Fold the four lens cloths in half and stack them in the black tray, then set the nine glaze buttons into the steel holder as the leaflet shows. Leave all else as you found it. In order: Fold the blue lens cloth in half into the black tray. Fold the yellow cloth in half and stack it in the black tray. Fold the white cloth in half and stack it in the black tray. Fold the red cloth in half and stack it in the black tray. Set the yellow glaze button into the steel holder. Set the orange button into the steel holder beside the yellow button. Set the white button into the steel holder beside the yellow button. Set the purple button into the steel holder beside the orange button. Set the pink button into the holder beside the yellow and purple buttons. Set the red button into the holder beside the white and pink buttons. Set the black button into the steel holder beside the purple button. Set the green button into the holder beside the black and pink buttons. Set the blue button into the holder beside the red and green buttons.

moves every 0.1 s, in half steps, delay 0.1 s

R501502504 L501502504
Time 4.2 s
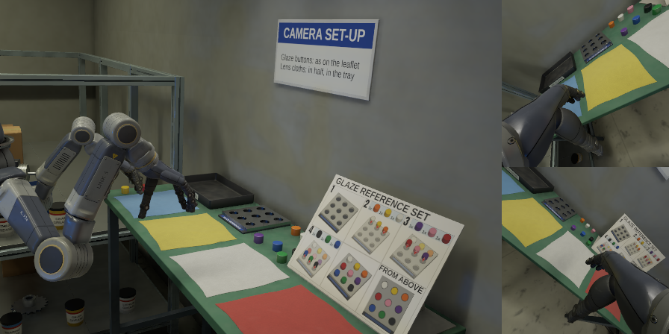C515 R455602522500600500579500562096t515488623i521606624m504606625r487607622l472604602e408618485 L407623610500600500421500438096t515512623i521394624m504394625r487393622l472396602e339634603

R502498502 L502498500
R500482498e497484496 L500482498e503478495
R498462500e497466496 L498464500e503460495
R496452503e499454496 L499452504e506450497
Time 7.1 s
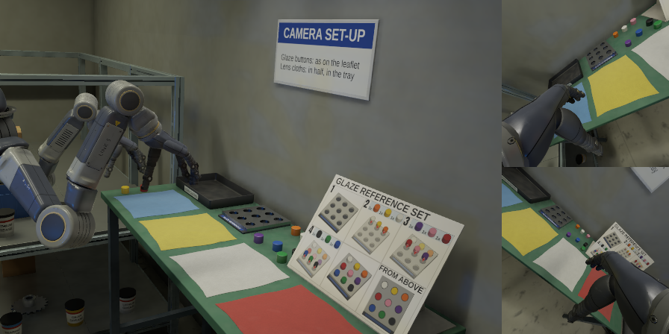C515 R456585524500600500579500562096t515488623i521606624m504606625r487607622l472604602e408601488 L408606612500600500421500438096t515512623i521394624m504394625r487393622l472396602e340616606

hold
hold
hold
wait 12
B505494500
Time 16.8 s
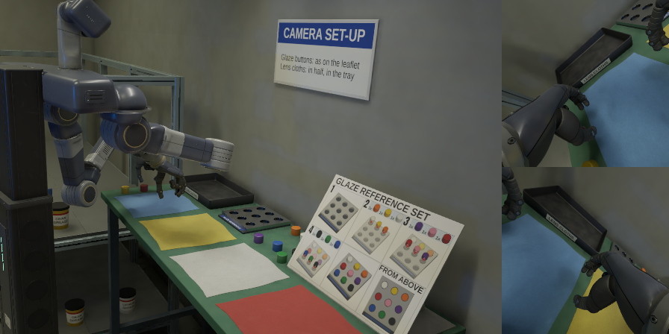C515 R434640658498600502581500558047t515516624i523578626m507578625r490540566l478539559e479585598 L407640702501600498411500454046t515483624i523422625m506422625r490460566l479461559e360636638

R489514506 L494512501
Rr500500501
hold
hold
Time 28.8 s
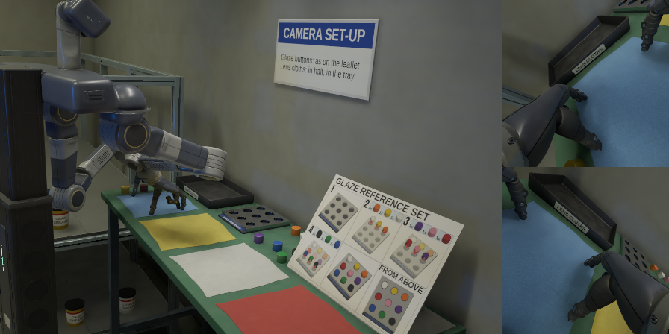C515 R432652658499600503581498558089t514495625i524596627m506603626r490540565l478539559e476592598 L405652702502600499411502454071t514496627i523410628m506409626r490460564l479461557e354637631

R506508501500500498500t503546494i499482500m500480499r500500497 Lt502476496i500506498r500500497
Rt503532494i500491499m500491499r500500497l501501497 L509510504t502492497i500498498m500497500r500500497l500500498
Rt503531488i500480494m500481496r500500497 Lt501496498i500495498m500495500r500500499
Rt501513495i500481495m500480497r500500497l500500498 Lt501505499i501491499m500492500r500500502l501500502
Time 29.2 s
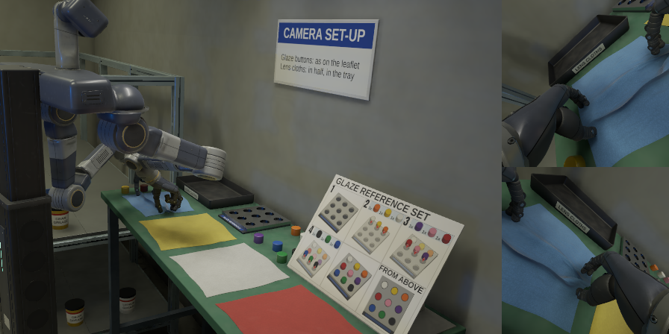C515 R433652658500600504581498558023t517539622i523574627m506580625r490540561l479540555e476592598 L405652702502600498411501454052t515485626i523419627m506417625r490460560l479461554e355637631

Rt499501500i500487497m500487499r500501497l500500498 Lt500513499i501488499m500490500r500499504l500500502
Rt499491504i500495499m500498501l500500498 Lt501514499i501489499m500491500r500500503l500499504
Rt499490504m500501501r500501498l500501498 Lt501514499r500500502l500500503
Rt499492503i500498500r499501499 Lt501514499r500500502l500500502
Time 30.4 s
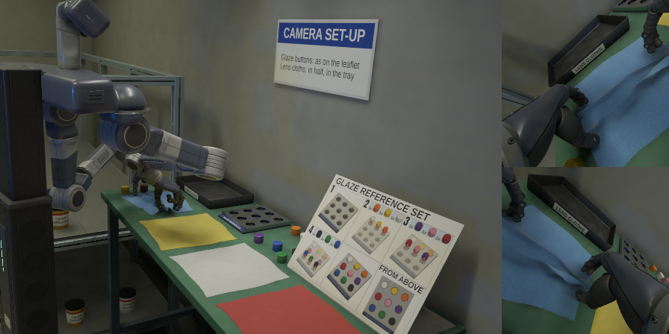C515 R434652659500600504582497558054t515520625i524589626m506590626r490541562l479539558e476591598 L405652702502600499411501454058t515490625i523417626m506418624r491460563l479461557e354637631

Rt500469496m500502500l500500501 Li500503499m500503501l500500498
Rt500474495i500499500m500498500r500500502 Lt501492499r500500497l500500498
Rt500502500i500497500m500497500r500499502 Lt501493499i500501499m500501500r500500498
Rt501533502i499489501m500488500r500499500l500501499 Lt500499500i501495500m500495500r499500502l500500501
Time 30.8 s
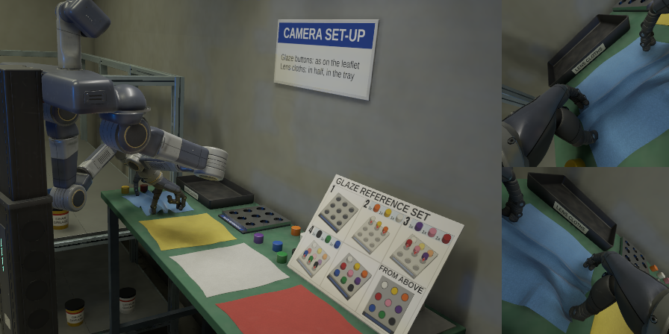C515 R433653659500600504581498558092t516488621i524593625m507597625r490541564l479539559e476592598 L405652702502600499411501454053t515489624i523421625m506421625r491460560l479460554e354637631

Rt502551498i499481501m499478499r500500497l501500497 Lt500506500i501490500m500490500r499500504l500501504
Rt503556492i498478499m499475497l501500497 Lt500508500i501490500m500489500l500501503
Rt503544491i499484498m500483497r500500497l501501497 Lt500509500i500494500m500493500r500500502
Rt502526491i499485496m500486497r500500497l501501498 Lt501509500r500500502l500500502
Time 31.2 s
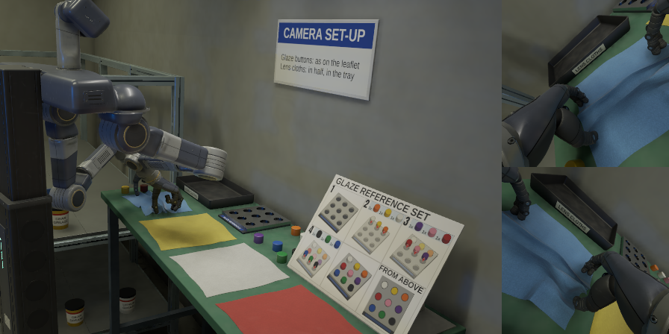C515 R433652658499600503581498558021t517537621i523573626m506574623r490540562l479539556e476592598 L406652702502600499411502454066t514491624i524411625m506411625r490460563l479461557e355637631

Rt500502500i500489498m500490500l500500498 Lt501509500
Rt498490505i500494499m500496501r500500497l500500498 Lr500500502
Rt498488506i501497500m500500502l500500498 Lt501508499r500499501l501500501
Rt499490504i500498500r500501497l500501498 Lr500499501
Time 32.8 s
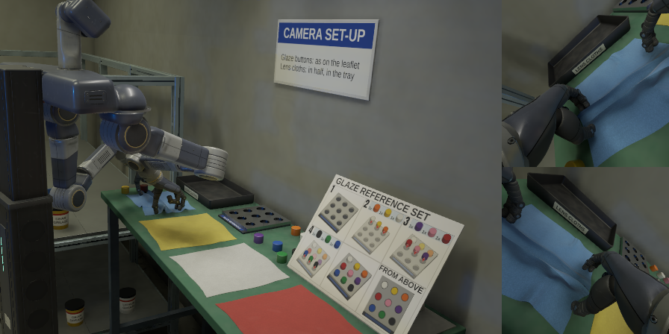C515 R433652659499600503581499558067t515506624i524586626m507590625r490540566l478539560e476592598 L406652702502600499411502454037t515477623i523425625m506426625r490460560l479460554e354637631

Rt500511500i500494500m500493500r500500499l501500499 Lt500515501m500490500
Rt501525498i499487499m500486498r500500497l501500497 Lt500517501m500492500r500499503l500500502
Rt502534495i499483498m499482497 Lt500517500m500495500r500500502
Rt501527496m499487498r500500497l501500497 Lt501517500m500499501l500500502
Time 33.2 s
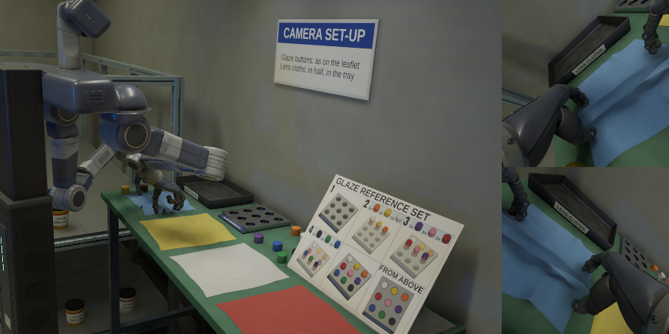C515 R433652658499600503581499558053t515511624i523577625m506581624r490540564l479539558e476592598 L406652703503600499411502454055t515484624i524415626m506413625r490459565l479461558e354637631

Rt500493501i501510501m500507502r500500502l500500502 Lt501516499m500501500r500501501
Rt499475502i501517501m501513502r500500502l500500502 Lt501514499m500502500
Rt499470502i501520501m501513502 Lt501513499
R498498498500500500500t499471500i500508500m500509501r500500502l500500501 L498498498
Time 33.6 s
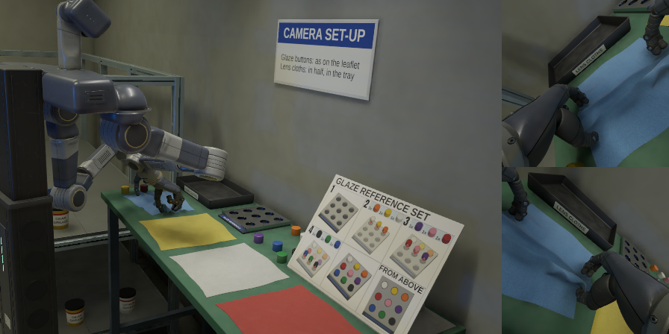C515 R434652659500600504582498558046t516522623i524583625m506582625r490540565l479539558e476591598 L407652703503600499411502454063t515493624i524415626m506414625r490460566l478461559e354637631

Rt499474499i500501500l500500501
Rt499483498i500498500 Lt501500500
Rt500504500i500498500 Lt500492501
Rt500512501 Lt499491501
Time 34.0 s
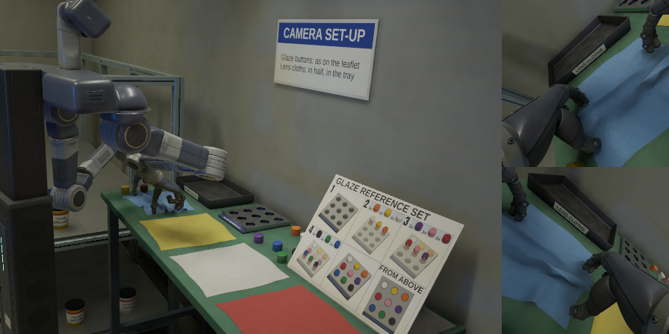C515 R433652659500600503581498558078t515494623i524587625m506588625r491540566l479539559e476592598 L406652703503600499411502454071t516501624i524415626m506414625r490460566l478461559e354637631

Rt500512501m501500500 Lt499493501
Rt500507501m500499500 Lt500497500i499501500m500502500
R500500498 Lt500489500i499506500m500506499r500500498l501500499
Rt500503500m500499500 Lt501481498i499510499m500510498r500500497l501500497
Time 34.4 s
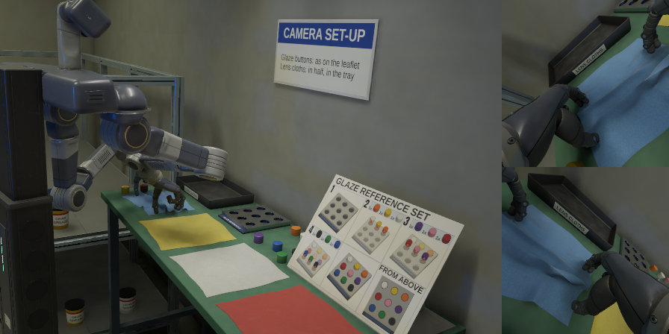C515 R433652659500600503581498558066t515506624i524586625m506588625r491540566l479539559e476592598 L406652703503600499411502454063t515493625i524416626m506415625r490460566l478461559e354637631

Rt500504500m500498500 Lt501482499i500510499m500509499
Lt500507500i501494500m500494501r500500502l500500502
Lt499514501r500500502l500500502
Rt501503500m500498500
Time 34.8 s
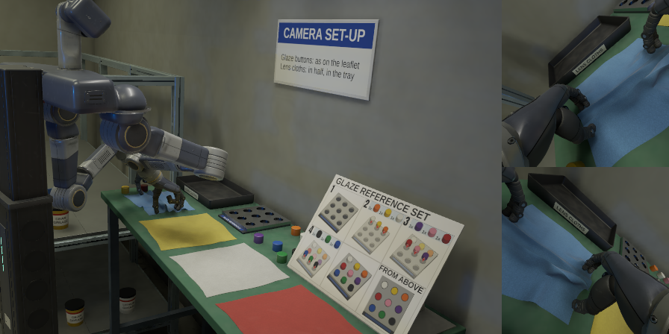C515 R433652659500600503581498558064t515507624i524586625m506587625r491540566l479539559e476591598 L406652703503600499411502454048t516483624i524420625m506419625r491460565l479461558e355637631

Lt500508500i500497500l500500501
Rt501503500 Lt500505500
hold
Lt500501500
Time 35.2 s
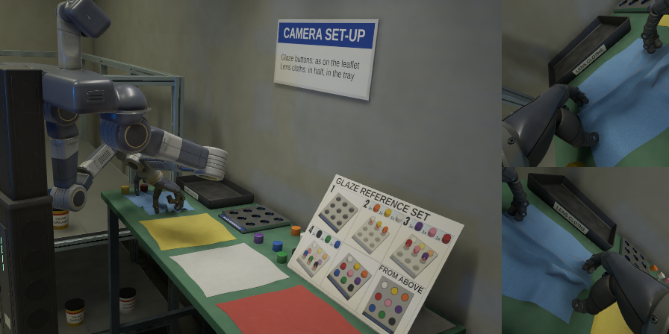C515 R433652659500600503581498558062t515508624i524586625m506586626r491540566l479539559e476591598 L406652703503600499411502454064t515494625i524415625m506415625r491460566l479461560e355637631

R500498498t500499500i500502500m500502499 L500498498t500503500i500497500m500497500
R500494498 L500494498
R500490498t500493500i500506500m500507500 L500488498t500508500i500492500m500492500
R500488498t500490500i500509500m500509500 L500486498t500507500i500492500m500492500
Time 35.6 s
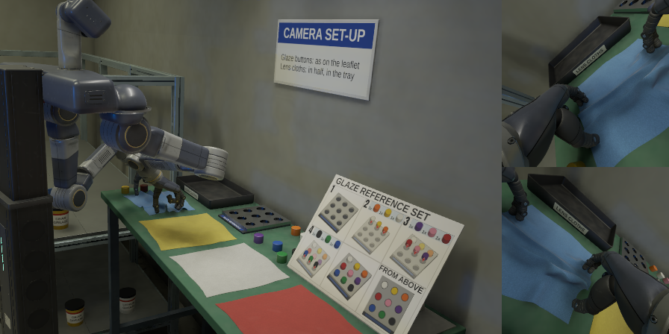C515 R433651659500600503581498558067t515506624i524589625m506589625r491540566l479539559e476591598 L406651703503600499411502454072t515498625i524411626m506410625r491460566l479461560e355637632

R499488504502498498500t500494500i500505500m500505500 L500488498504502497500i500493500m500493500
R497492515506496491500t500489500i500510500m500510500 L502492498506504491500t500510499i499491500m500488500
R493492518509494484500t500488498i500510499m500512500 L502492498509506484500t500510499i499492500m500489500
R489490508511494480500t500490498i500509499 L497490494511506482500i500492499
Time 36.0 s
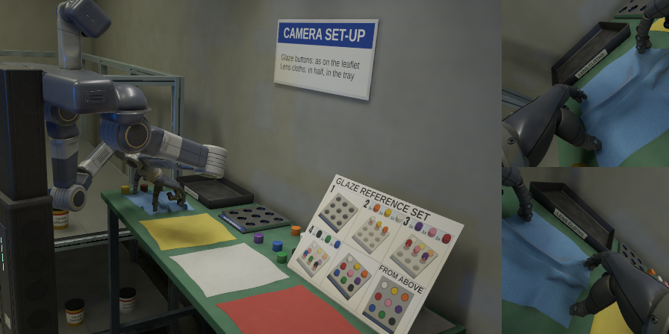C515 R433649662506600507579491560094t515492624i524602625m506601625r491540566l479539559e474590601 L407649703509600503411509456096t515509624i524398625m506397626r491460566l479461560e353637630

R492492499509496482500m500505500 L495492493509504484500
R495500497 L497500494
R500508498 L500506498502502498500
R502510498e500500500 L502510498
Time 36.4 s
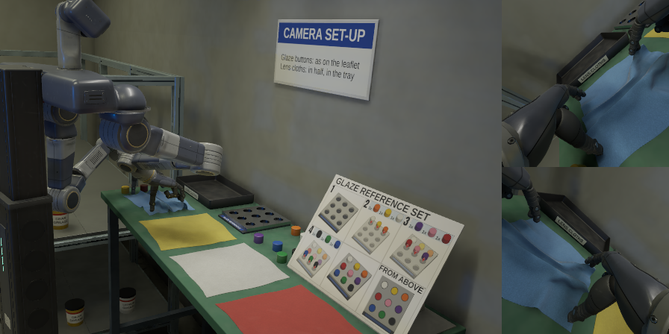C515 R432649662514598511577482561096t515488623i524606624m506606625r491540566l479539559e472590603 L407649702516598507410518459096t515512623i524394624m506394625r491460566l479461560e351637626

R502508498e500496502 L500508498
R500506498 L499506496
R497504496 L497504496
R495502495 L495500497
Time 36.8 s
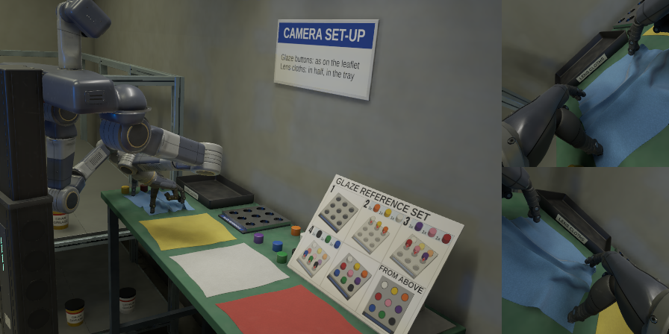C515 R432650662514598511577482561096t515488623i524606624m506606625r491540566l479539559e472590603 L407650702516598507410518459096t515512623i524394624m506394625r491460566l479461560e350637626

R490502492 L493500495
R488502488t501499500 L491500494
R483502487 L489500494t501502500
R481500485t501498499 L486500492
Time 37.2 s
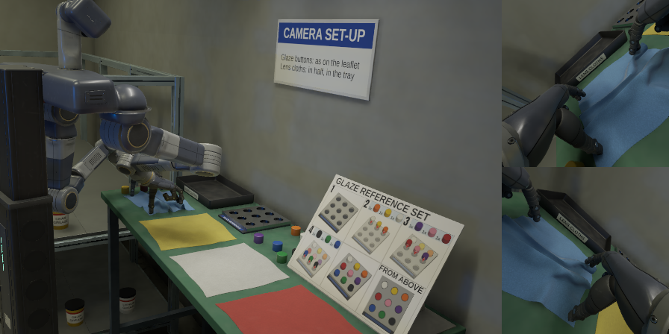C515 R431650661513598511578482561096t515491624i524606624m506606625r491540566l479539559e471591603 L405650702516598507410517459096t515511623i524394624m506394625r491460566l479461560e349637625

R481500483t501496499 L486500490
R481500483t501495498 L486500490
R481500483 L484500493t500503498
R483500485 L484502493t500504498
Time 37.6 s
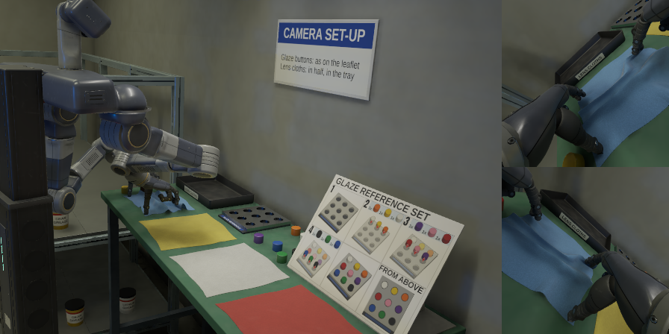C515 R427650657513598511577483561096t516488623i524606624m506606625r491540566l479539559e469592604 L402650700516598507410517459096t516511623i524394624m506394625r491460566l479461560e348637623

R483500485 L486500492
R481500485t500499499e491500508 L486498492
R481500485t500501500 L486500492t500502499
R485500486t499501501 L486500492t500499500
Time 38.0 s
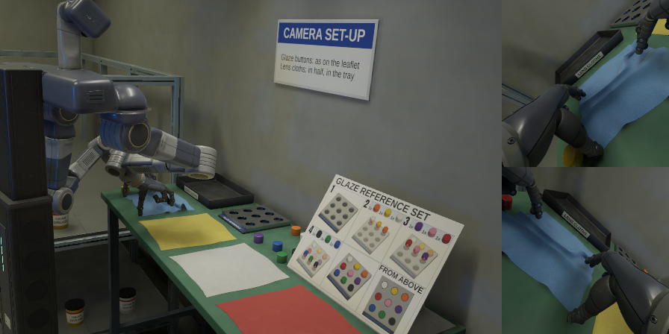C515 R423651655513598511577483561096t516487622i524606624m506606625r491540566l479539559e467593606 L399651699516598507410518459096t515513622i524394624m506394625r491460566l479461560e347636621

R485500486 L488498492t500497501
R488498488 L491498494t500498501
R490498488 L491498494t500500501
R492500491
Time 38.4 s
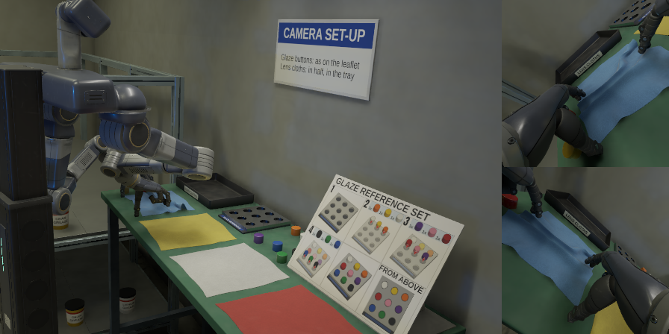C515 R420651652514598511577482561096t515488623i524606624m506606625r491540566l479539559e465595606 L397651698516598507410518459096t515512623i524394624m506394625r491460566l479461560e346636619

R493500495 L497500496
hold
hold
L500498498
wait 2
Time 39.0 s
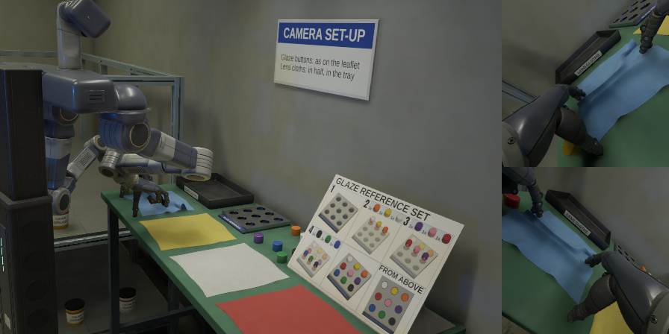C515 R419651652514598511577483561096t515488623i524606624m506606625r491540566l479539559e465595606 L396651698516598507410518459096t515512623i524394624m506394625r491460566l479461560e346636619

R502494498 L500492498
R504484499 L502484500
R507476503 L507476503
R513470506498500502500 L513470506500498502500
R525472512495500507500e529476491 L522472510497498509500
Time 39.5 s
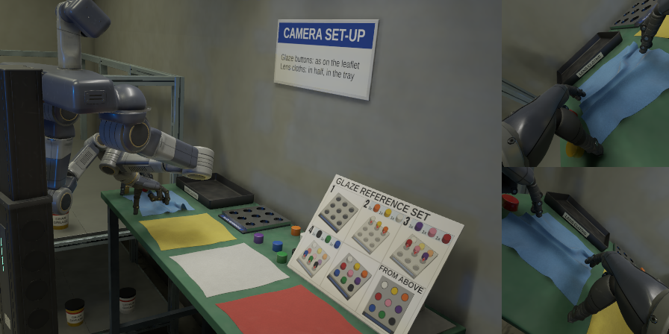C515 R420647653513599511577483561096t515488623i524606624m506606625r491540566l479539559e467593606 L397647698516598507410517459096t515512623i524394624m506394625r491460566l479461560e348636622

R538480518492502512500e539476481 L529478515495498515500
R549486522488502514500e543482470 L536486520491498518500
R555490525487502517500e544484464 L538490521491498518500
R554492527489502516500e537486467 L538490521491496518500
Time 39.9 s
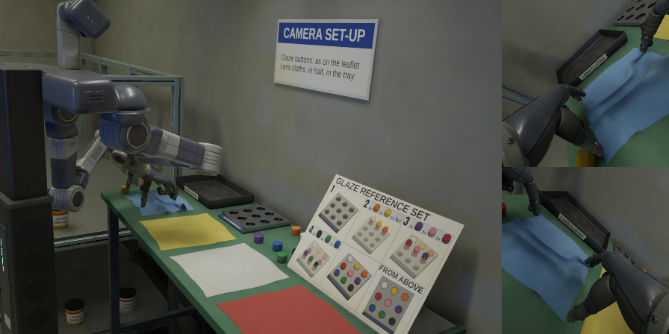C515 R429643657504600504579494561096t515488623i524606624m506606625r491540566l479539559e475588600 L404643702505600502410505457096t515512623i524394624m506394625r491460566l479461560e358636635

R549494524489502516500e529490470 L536492520491496518500
R540504519490502514500e520498476 L534504518493498516500
R530520517492500512500e513506481 L527522515494500513500
R518528511496500509500e506510487 L518528511496500509500
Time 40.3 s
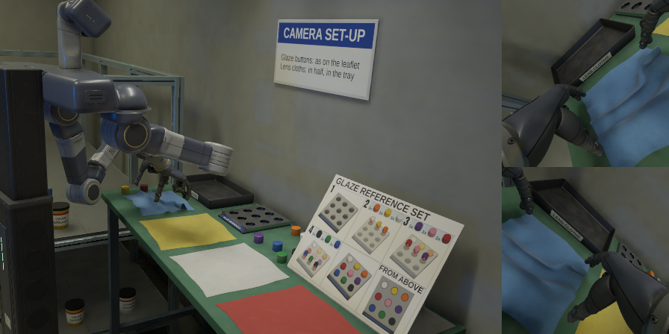C515 R439644662493600495580509560096t515488623i524606624m506606625r491540566l479539559e480588595 L411644707492600495411491455096t515512623i524394624m506394625r491460566l479461560e366634644

R511526506497500507500 L513524506497500507500
R506516501499500504500 L506516501
R502506500
R500500498
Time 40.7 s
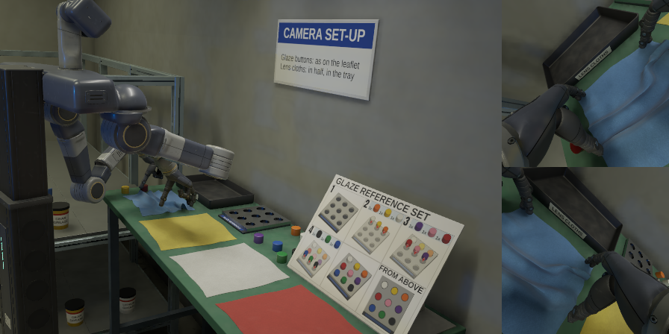C515 R441648663488599493579514560096t515488623i524606624m506606625r491540566l479539559e480589594 L413648708488599493412486456096t515512623i524394624m506394625r491460566l479461560e366634644

hold
hold
R498502498 L500502498
R496506501500502500500 L501506496
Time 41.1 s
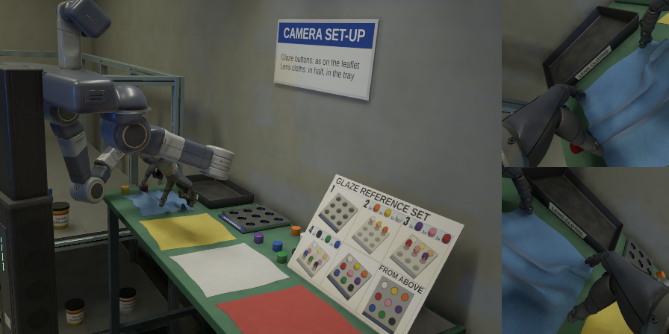C515 R441649663488599493579514560096t515488623i524606624m506606625r491540566l479539559e480590594 L413649708488599493412486455096t515512623i524394624m506394625r491460566l479461560e366634644

R496506501 L501508496498500500500
R498504498 L500506498
R500504498
L500502498
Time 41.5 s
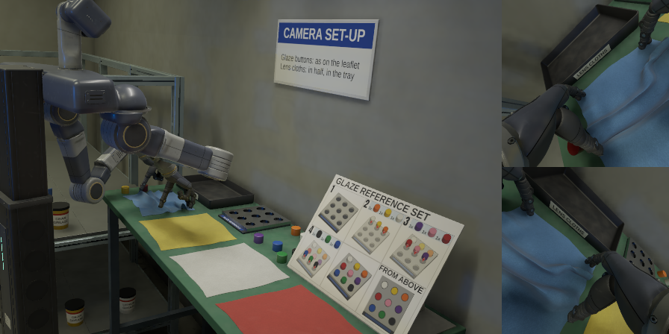C515 R440650664488599493580514559096t515488623i524606624m506606625r491540566l479539559e479590594 L414650708488599492412486456096t515512623i524394624m506394625r491460566l479461560e366634644

hold
R500500498
R502500500 L502500500
R504500501 L504500501
R507500503 L507500503m500499500
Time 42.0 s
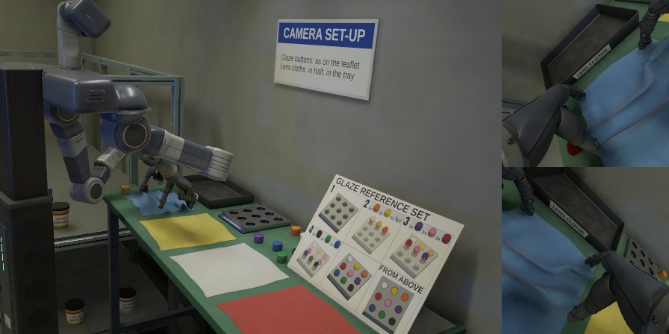C515 R441650664488599493580514559096t515488623i524606624m506606625r491540566l479539559e479590594 L414650708488599492412486456096t515512623i524394624m506395625r491460566l479461560e366634644

R509500503 L509500504
R511500504m500502500 L509498504m500497499
R511500504 L511498504m500496499
R509500504m500503500 L509500504
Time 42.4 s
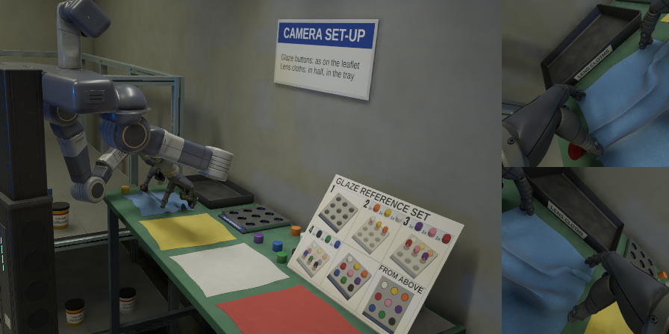C515 R443650665488599493580514559096t515488623i524606624m507604626r491540566l479539559e480590594 L416650709488599492412486456096t515512623i524394624m506394625r491460566l479461560e367633645

R507500503m499504500 L507500503m500499500
R504500501 L504498501
R504500501m500505499
hold
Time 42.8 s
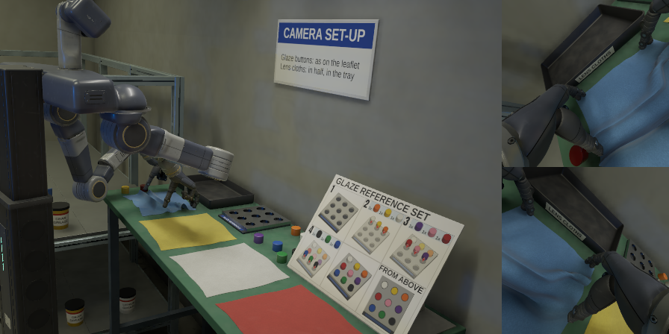C515 R444650666488599493580514559096t515488623i524606624m506605626r491540566l479539559e480590594 L417650710488599492412486456096t515512623i524394624m507393625r491460566l479461560e368633646

Rm500504499 Lm500500501
hold
hold
R498494498 L500494498
R497490496m500501500 L498490498m499500500
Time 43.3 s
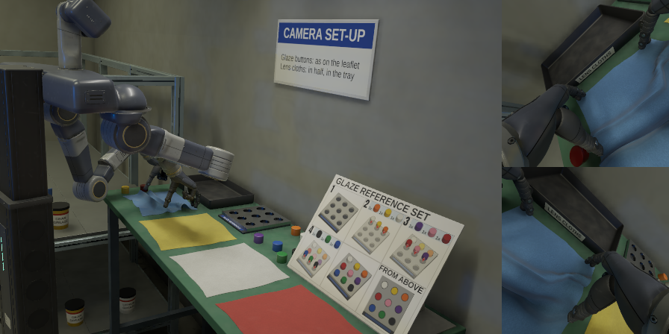C515 R444650666488599493580514559096t515488623i524606624m506608625r491540566l479539559e480590594 L417650710488599492412486456096t515512623i524394624m507393626r491460566l479461560e368633646

R493488493m500499500 L491488494
R486490488m500498500 L481488487m500500499
R481496487m500498500e497496507 L476496482
R481504487 L477504484
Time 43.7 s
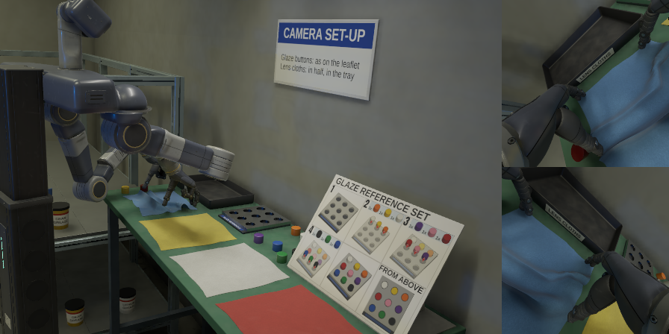C515 R442648665488599493580514559096t515488623i524606624m506608625r491540566l479539559e480589594 L415648709488599493412486456096t515512623i524394624m506394625r491460566l479461560e367634645

R488508492 L484508491
R495510497 L495510497
R500508498 L500508498
R502506498 L502506498
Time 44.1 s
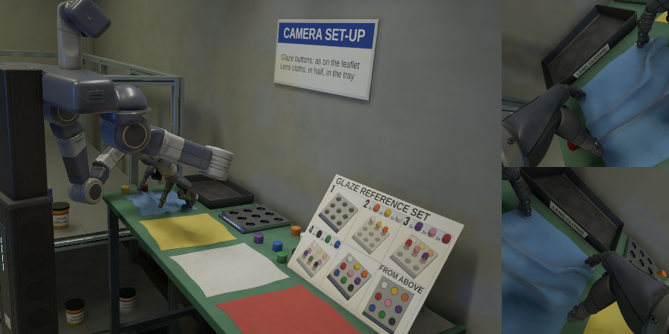C515 R440650664488599493580514559096t515488623i524606624m506607625r491540566l479539559e479590594 L412650707488599492412486456096t515512623i524394624m506393625r491460566l479461560e365634643

hold
R500502498m500500501
R502502500 L502500500m500500501
R504502501 L504500501
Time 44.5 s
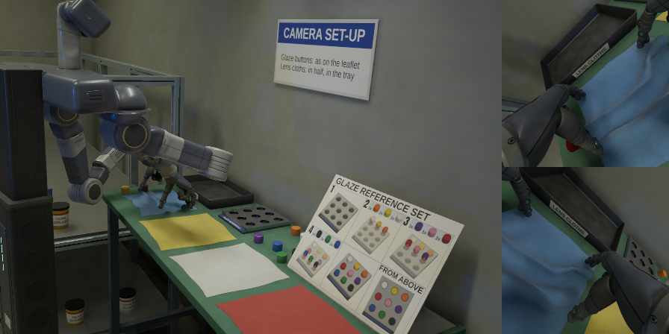C515 R440650664488599493580513559096t515488623i524606624m506606625r491540566l479539559e479590594 L412650707488599493412486455096t515512623i524394624m506393625r491460566l479461560e365634643

R509502503 L507500503
R511502504 L509502504
R511502506 L511502506
R513502506m500505499 L513502506m500495499
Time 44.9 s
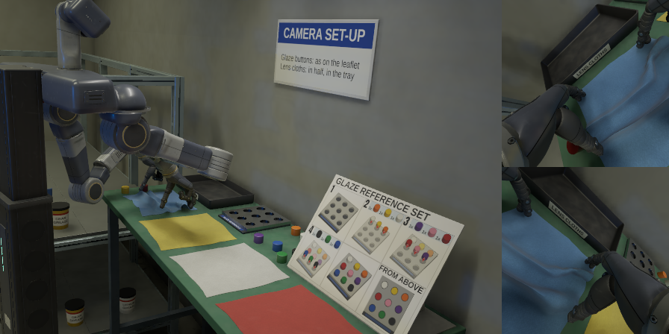C515 R442650664489599493580513559096t515488623i524606624m506602626r491540566l479539559e479590594 L414650708488599493411486456096t515512623i524394624m506398626r491460566l479461560e366634644

R516502507m500507499 L513502506m500494499
R516502507m500509499 L514502508m500493499
R516502507m500509499 L514502508m500492499
R513502506m500510499 L513502506m500492499
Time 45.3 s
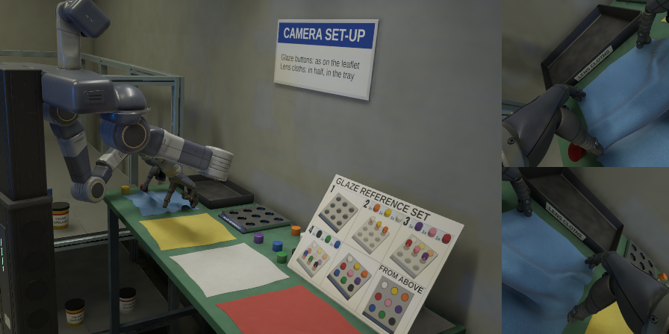C515 R444650666488599493580513559096t515488623i524606624m506602626r491540566l479539559e480590594 L416650710488599493411486456096t515512623i524394624m507397626r491460566l479461560e368633646

R513502506m500510498 L513502506m500492499
R516502507m500510498 L513502506
R514502508 L511502506
R511502504e502492502 L509502504m500493499
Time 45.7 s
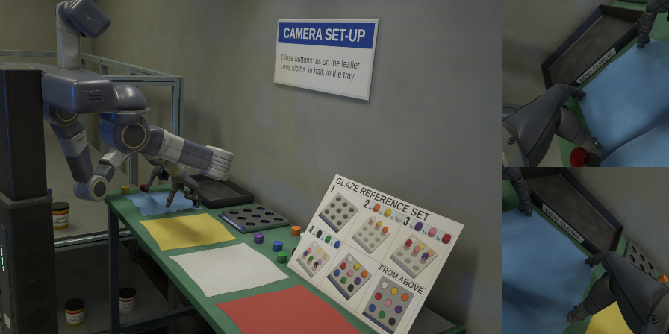C515 R447650668488599493580513559096t515488623i524606624m507608625r491540566l479539559e480590593 L419650711488599493412486455096t515512623i524394624m507394625r491460566l479461560e369632647

R507502503 L507502503
R506502501
Rm499503500 Lm499494499
hold
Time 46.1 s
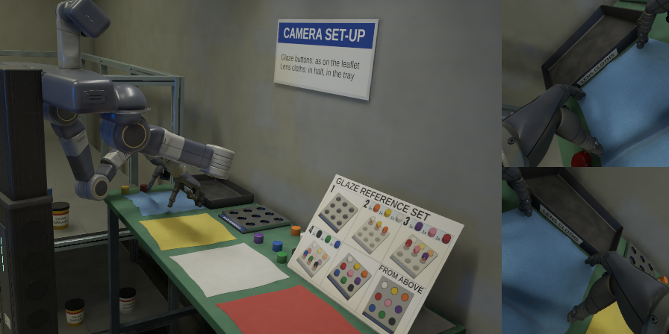C515 R448650668489599493580513559096t515488623i524606624m507609625r491540566l479539559e481589593 L420650712488599493411486456096t515512623i524394624m507393625r491460566l479461560e370632648

Rm499502500
Rm499502500
hold
R502500498m499502500 L500500500m499496499
R502494498m499501500 L500494500
R500490498t500502501i500498501m499498501 L500488500t500498501i500503502m500501500
R495486497m500496501 L497484496i500502501m500505501
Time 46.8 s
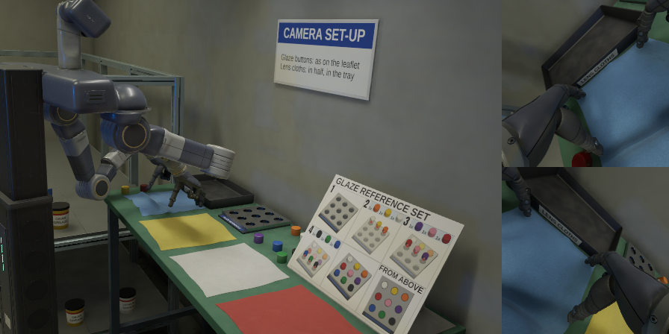C515 R449650668488599493580514559096t515488623i524605624m505609625r491540566l479539559e481588593 L420649712488599492411486456096t515512623i524394624m506390625r491460566l479461560e370632648

R491486494500500498500t500504501i500496501m501493500 L493486493502500498500t500496501i500504501m501508501
R486492490504502497500t500511502i500495501m501495500r500500499 L488492490501498496500t500495501i500506501l500500499
R484498489506504497500t500502501i500501500m501500500 L486498488501496494500t500499500i500501500m500501500l500501500
R484502489507504495500t500502500i500502499m500499500 L486502488501496492500t500495501m500501500
